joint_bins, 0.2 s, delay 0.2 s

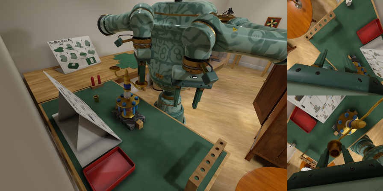R joints 94 -6 -80 84 129 -124 -14, 400 104 300, 0 0 -100, -55 -84 0, 39. L joints 90 69 -79 120 130 -118 -50, 401 319 282, 0 0 -100, 64 -77 0, 50. Torso joints 351. Base. Camera 756 485 546, -59 -60 -54, -73 69 3

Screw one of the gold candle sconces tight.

123 126 134 127 128 117 91 90 128 128 128 128 128 128 128 116 128 128 128 128
